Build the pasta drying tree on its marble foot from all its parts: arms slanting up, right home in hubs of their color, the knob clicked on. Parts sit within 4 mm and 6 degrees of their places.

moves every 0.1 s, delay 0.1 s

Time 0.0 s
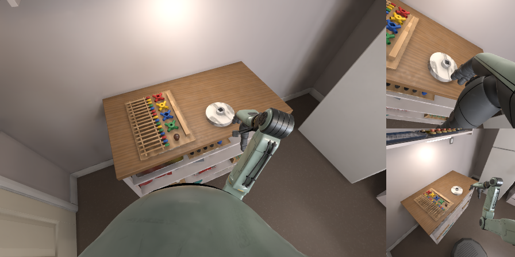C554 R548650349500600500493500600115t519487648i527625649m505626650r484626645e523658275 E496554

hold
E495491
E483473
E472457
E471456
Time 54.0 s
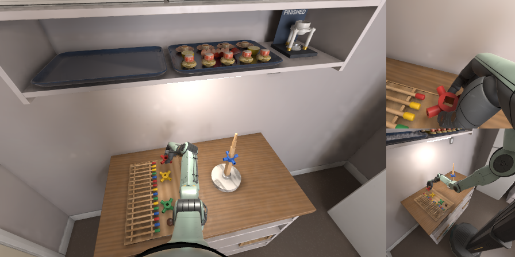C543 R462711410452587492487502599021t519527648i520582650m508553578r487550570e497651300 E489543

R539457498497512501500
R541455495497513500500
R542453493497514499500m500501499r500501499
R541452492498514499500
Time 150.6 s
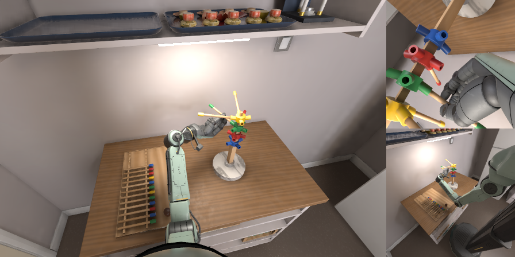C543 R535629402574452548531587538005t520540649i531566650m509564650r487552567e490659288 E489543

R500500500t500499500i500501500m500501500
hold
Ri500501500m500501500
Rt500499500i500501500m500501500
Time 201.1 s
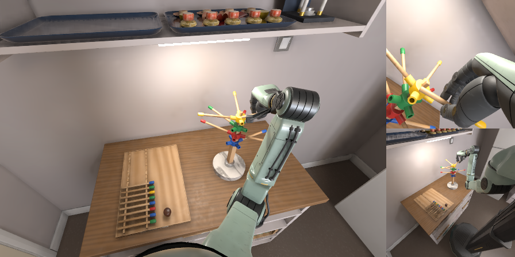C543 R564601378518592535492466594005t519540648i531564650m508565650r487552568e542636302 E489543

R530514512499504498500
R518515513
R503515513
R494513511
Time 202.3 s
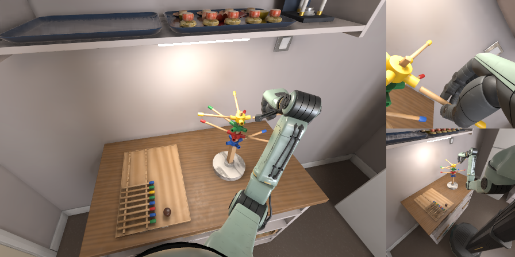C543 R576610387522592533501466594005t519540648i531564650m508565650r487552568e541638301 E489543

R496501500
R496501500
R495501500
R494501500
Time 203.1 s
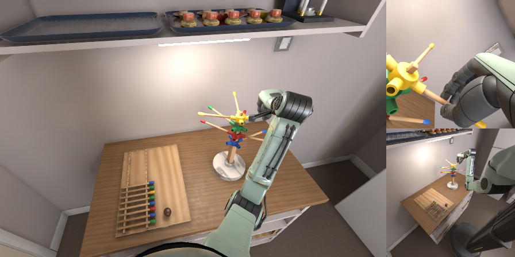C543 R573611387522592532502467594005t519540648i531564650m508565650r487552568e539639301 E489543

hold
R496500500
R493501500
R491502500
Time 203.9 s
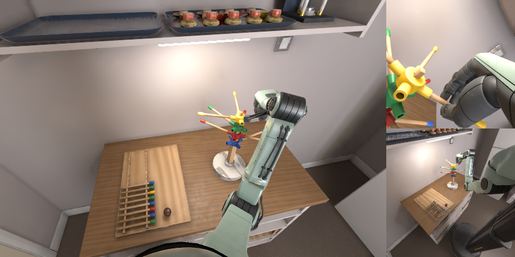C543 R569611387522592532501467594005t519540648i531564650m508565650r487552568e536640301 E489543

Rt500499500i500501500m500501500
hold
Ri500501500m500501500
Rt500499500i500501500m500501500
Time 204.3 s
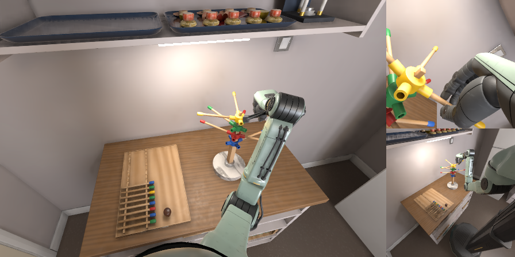C543 R569612387522592532501467594008t519538649i531565650m508567650r487552568e536641301 E489543

Rt500497500i500503500m500503500
Rt501493500i500508500m500508500r500499503
Rt501495500i500510500m500508500r500498507
Rt500498500r500497508
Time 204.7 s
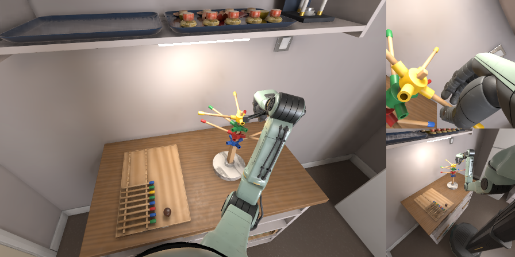C543 R569612387522592532501467594019t519534649i531571650m508572650r487551570e536641301 E489543

R500499500t500502500r500499506
R499494498t500503500r500499505
R497488496
R494483493
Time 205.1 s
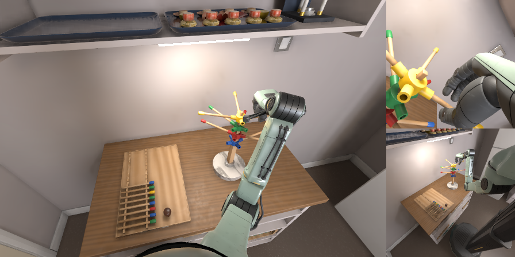C543 R569610387522592532501467594022t520535649i531576650m508576650r487548578e537639302 E489543

R489480489501500500500i500498500m500499500r500500501
R478481484502500500500t500504500i500496500m500496500
R467484479502500500500t500502500i500498500m500499500
R456495475502500500500t500499500i500499500
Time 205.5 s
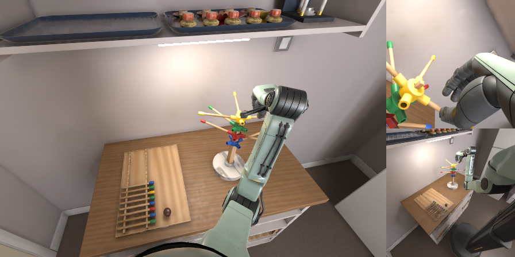C543 R561602381522591535501464593017t520538649i531574650m508574650r487548580e535639304 E489543

R447506475502499501500t500502500i500499500m500499500
R445516477501498502500t500503499i500497499
R446523481499498502500t500500501i500499500m500499500
R447529485497497503500t500499500
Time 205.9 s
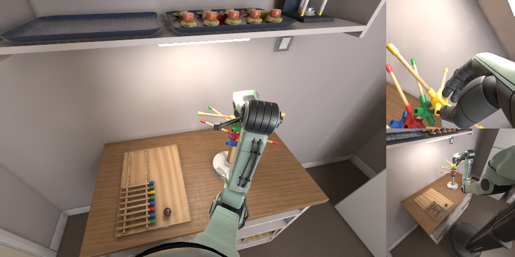C543 R539605371520590538501461592014t520539648i531572650m508573650r487548580e521648300 E489543

R448533487496496503500t500503499i499498499m500498499r500500499
R449534490494496503500t500502500i499500500m500499500r500501500
R449534492493496504500r500500501
R449535494491495504500i501501501r500500501
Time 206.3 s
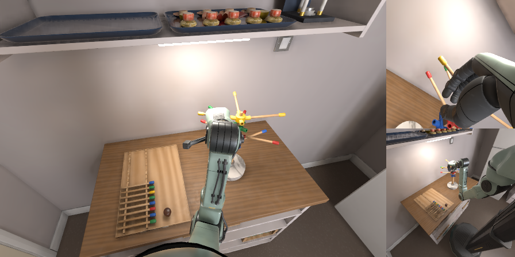C543 R515620365515593532497468595012t520540648i530572650m508572649r487549579e505658290 E489543

R450536496490495504500
R451536498490496504500
R451536499490496504500
R451537500490496503500
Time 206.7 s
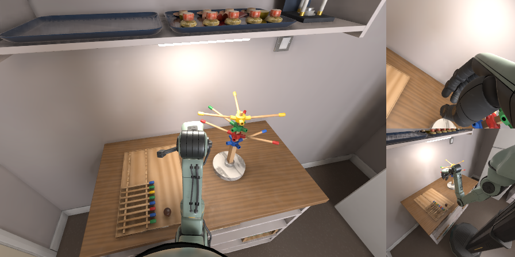C543 R495634363509597521493480598013t520540649i531572650m508572650r487548580e497661284 E489543

R451538500490496503500
R452538500490496502500
R453539500491497502500
R452539499492497502500
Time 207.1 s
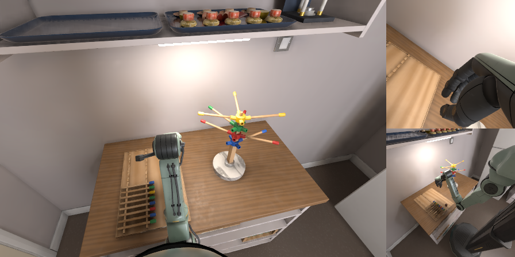C543 R473651362505600505488495599013t520540649i531572650m508572650r487548580e489663279 E489543

R452540499493497501500
R452539498494497501500
R452538497494497501500
R455536496495498501500
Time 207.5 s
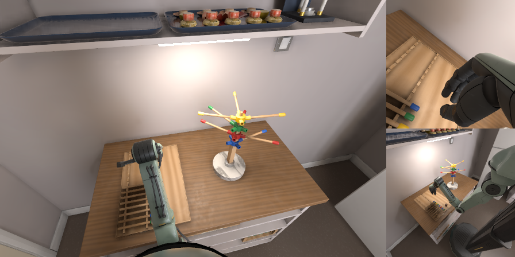C543 R449671361504600492483509598013t520540649i531572650m508572650r487548580e482664274 E489543

R459534496496498502500
R467531496497498502500
R475528497498499501500
R484525498
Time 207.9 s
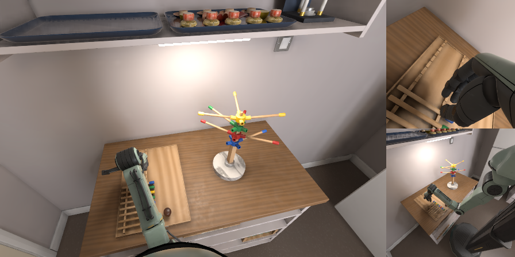C543 R432686359504599485480515597013t520540649i531572650m508572650r487548580e478664272 E489543

R492522499500500501500
R497514499
hold
hold
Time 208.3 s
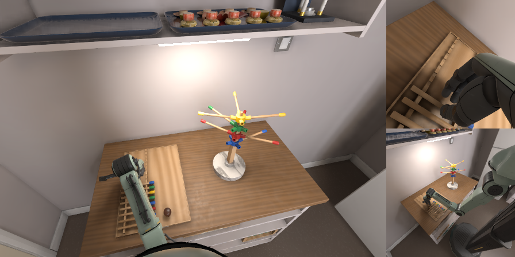C543 R428694358503599485480516597013t520540649i531572650m508572650r487548580e478665270 E489543

hold
hold
R500506500
R501511499499500500500
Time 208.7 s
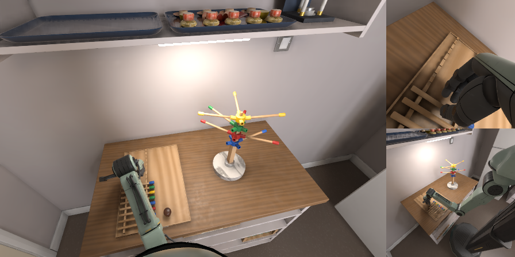C543 R428695358503599485480515597013t520540649i531572650m508572650r487548580e479665270 E489543

R501511499
R500508500
R500507500
R500506500
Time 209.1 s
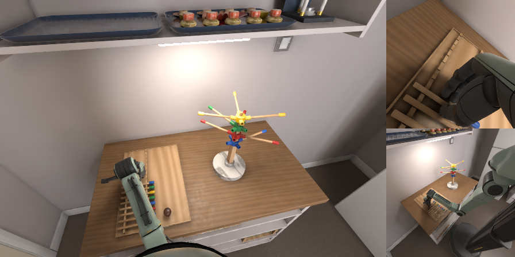C543 R428699358503599484480516597013t520540649i531572650m508572650r487548580e479665269 E489543

R500504500
hold
Ri500501500
Rt500501500i500498500m500498500
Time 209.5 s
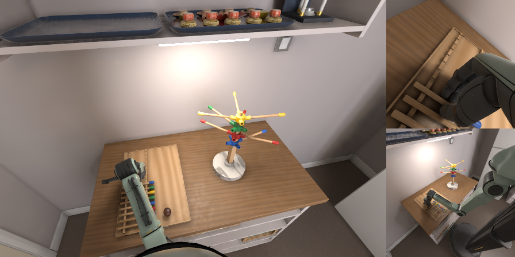C543 R428700358503599484480516597013t519539649i531571650m508572650r487548580e479665269 E489543

Ri500495500m500495500
Rm500495500
Ri500494500m500495500
Ri500495500m500495500
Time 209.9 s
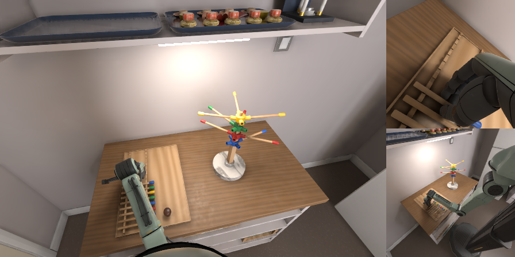C543 R428700358503599484480516597008t519539649i531567650m508567650r487548580e479665269 E489543

Rt500503500i500499500m500499500
Rt500508498i499499499m500499499r500500499
Rt501512497i499497498m500498498r500500496
Rt501514496i498495498m499496498
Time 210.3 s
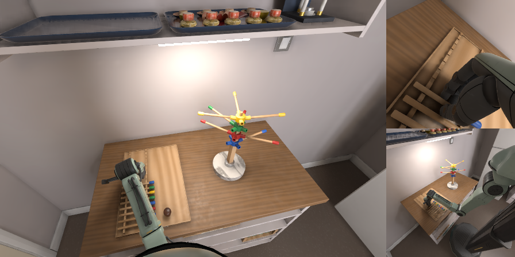C543 R428700358503599484480516597006t519540649i531565650m508566650r487548579e479665269 E489543

Rr500500496
Rr500500497
Rm500496498r500500497
Rr500500497
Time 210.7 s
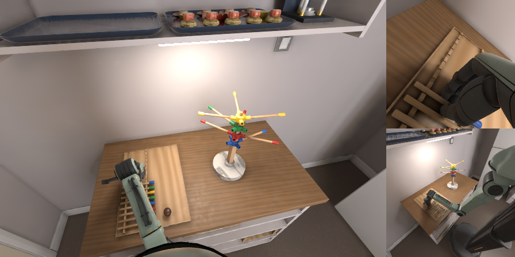C543 R428700358503599484480516597005t519541649i530565650m508566650r487548574e479665269 E489543

Rr500501497
R501499500
R501496500r500501497
R500492501
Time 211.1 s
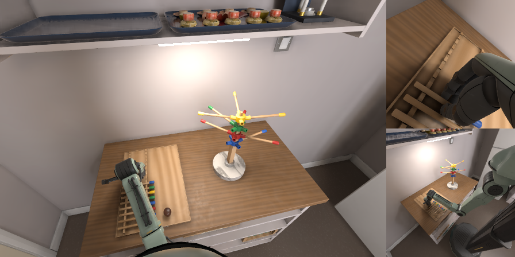C543 R429699358503599484480516597005t519541649i530566650m508566650r487550571e479665269 E489543

R500488500
R502486500r500501498
R504484501501501499500
R513483502502504498500
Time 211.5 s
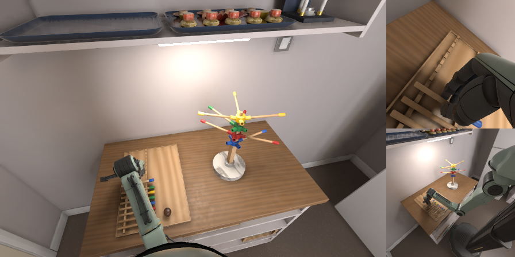C543 R430693358503599485481516597005t519541649i530566650m508566650r487551568e479665270 E489543

R523482503503507496500
R535483504504510495500
R545484504505513494500
R553484505507516492500
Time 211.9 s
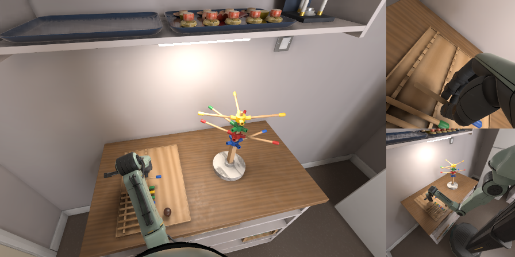C543 R445685360508599490497510599005t519541649i530566650m508566650r487551567e481666269 E489543

R557482505508517491500
R559481503508517491500
R559480502508518491500
R559480502508518491500
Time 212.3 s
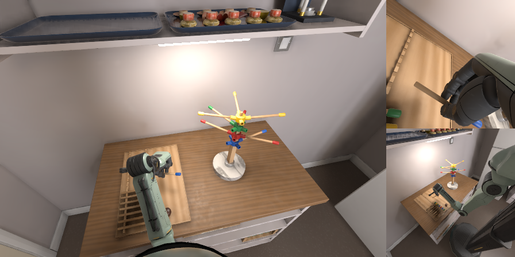C543 R471677362518598499524496597005t519541649i530566650m508566650r487551567e486667266 E489543

R559480501509518491500
R559479500509518490500
R558479498509517490500
R558479497510517490500
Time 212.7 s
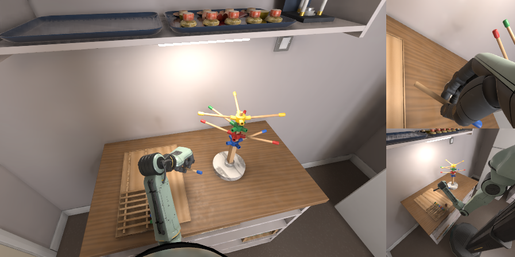C543 R494669362530595505544482588005t519541649i530566650m508566650r487551567e489668264 E489543

R558479496510517490500
R558478495510517490500
R557478495510517490500
R556477494510517490500
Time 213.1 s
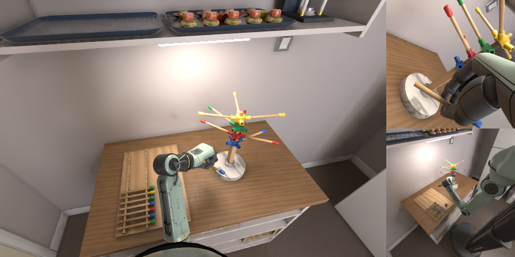C543 R524658360546588510563460567005t519541649i530566650m508566650r487551567e493669262 E489543

R554477493510516490500
R551479493509515491500
R546483494508513492500
R539489497506510493500
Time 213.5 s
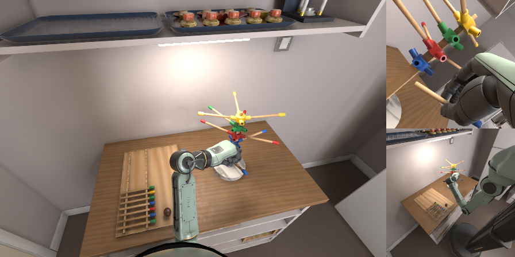C543 R544649357557582510570446547005t519541649i530566650m508566650r487551567e495668264 E489543

R533495501505506494500
R526501505503503496500
R519505506
R510504505
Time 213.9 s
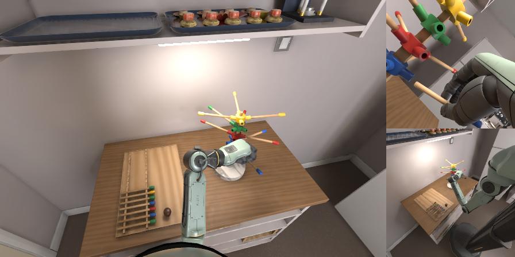C543 R558647358562578509570439538005t519541649i530566650m508566650r487551567e498668265 E489543

R503502502
hold
hold
R500499501501501500500
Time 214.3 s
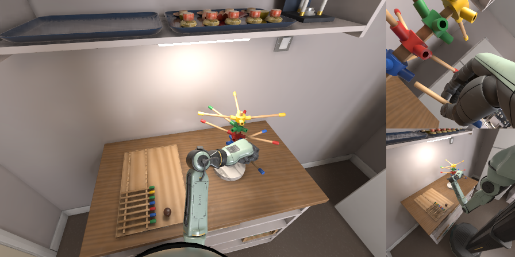C543 R560648359563577509569439538005t519541649i530566650m508566650r487551567e499668265 E489543

R500499503502502501500
R499500504
R498500504
R498500504
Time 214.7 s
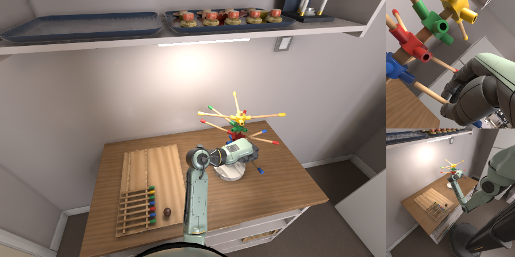C543 R559648360562578510571439536005t519541649i530566650m508566650r487551567e499668266 E489543

R499500504
R499500504
R498501504
R498501503
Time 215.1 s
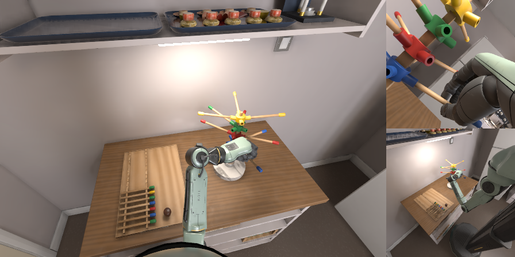C543 R559648362562578510571439536005t519541649i530566650m508566650r487551567e498667268 E489543

hold
hold
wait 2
R499500503
R498501506
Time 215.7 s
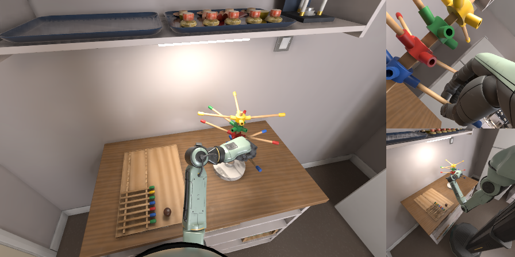C543 R558649362562578510571439536005t519541649i530566650m508566650r487551567e498667268 E489543

R497501508
R497501508
R498501506
R499501504t501508497i500496498m500496498r500501500
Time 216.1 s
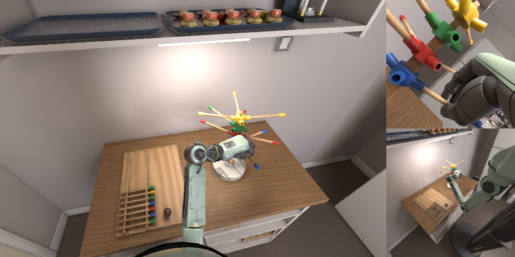C543 R557649365562578510571439536005t519541649i530566650m508566650r487551567e498666271 E489543

Rt500503499i500499499m500499499
Rt500499500i500501500m500501500r500499500
R500500499r500499500
Rt500499500i499501500m500501500
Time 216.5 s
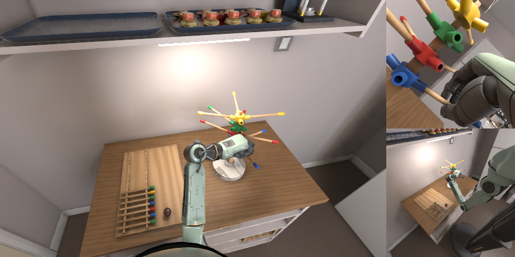C543 R557649366562578510571439536008t519540649i531567650m508567650r487551568e498666271 E489543

Rt500499500m500501500
Rt500497500i500503500m500503500
Rt500495500i500508500m500508500r500499503
Ri501508500r500499506
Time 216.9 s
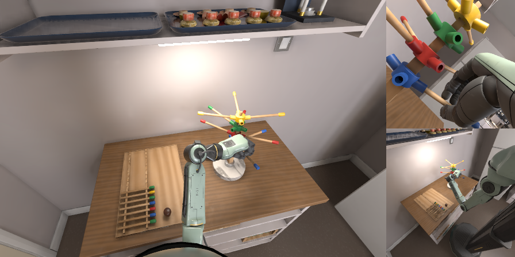C543 R557649366562578510571439536011t519538649i530568650m508569650r487551567e498666271 E489543

R499500500t501498500m500505500r500500508
R497501499t501501500r500499507
R495500498r500499506
R492495498
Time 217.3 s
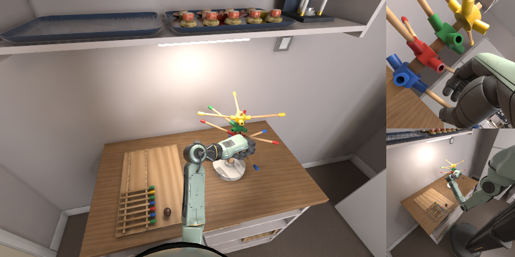C543 R557649366562578510571439536022t519535649i531576650m508576650r487549576e498666271 E489543

R489489497
R484486496499499501500
R477489493498498503500t500503500i500497500m500498500
R467499489496495505500i500499500m500499500
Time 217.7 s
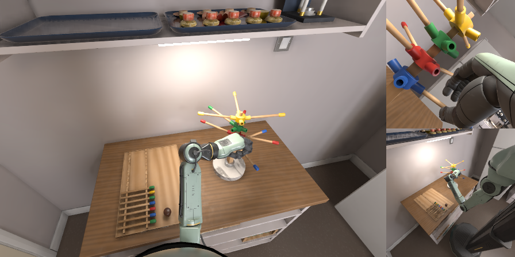C543 R550645364561578510571440537021t520536649i531576650m508576650r487549579e496666272 E489543

R458510487493491507500t500507498i500497499m500497499r500500499
R450518488491487509500t500502500i500498500m500498500r500500501
R446522493490485510500t500502500i500499500m500499500r500500501
R444524499489484510500t500504499i499498499m500498499r500500498
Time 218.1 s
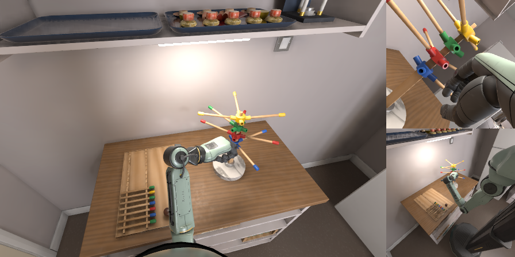C543 R530650359551586510569453554013t520541648i531573650m508573649r487548580e492668266 E489543

R443524503489483510500t500499500i500500501m500499500r500499500
R442524504489482509500i500500501r500500501
R441523503490481509500
R441522501490481509500
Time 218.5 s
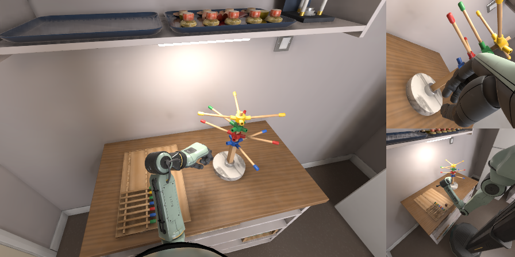C543 R504661360537593507557472577013t520541648i531572650m508572650r487548580e489668264 E489543

R441522499490481509500
R441522497490481509500
R441522495490481510500
R442521495491482510500
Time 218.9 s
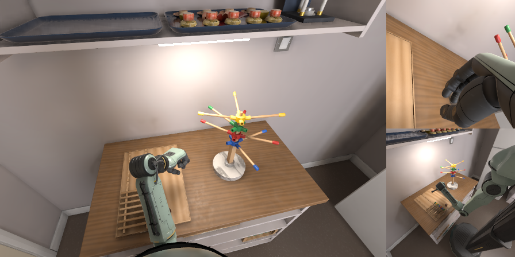C543 R477671359524597501534490594013t520540648i530572650m508572650r487548580e485667265 E489543

R442521494492482509500
R441521493492481509500
R442519493492481509500
R445517492492483509500
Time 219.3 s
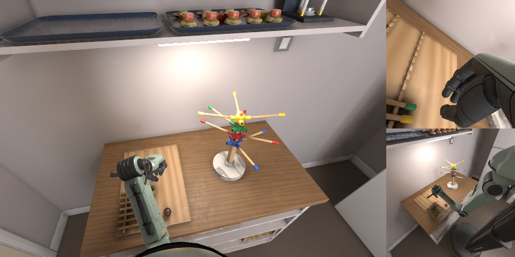C543 R451680355513599494507506600013t520540648i530572650m508572650r487548580e482667266 E489543

R451517492493485508500
R460518493495487507500
R470519494496490506500
R482520497498494504500
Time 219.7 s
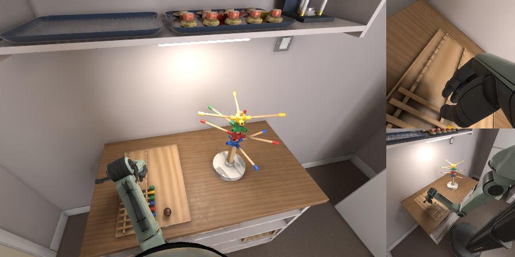C543 R431688351506599486484515598013t520540648i530572650m508572650r487548580e479666267 E489543

R491519499499498503500
R497511499
R500503500500500501500
hold
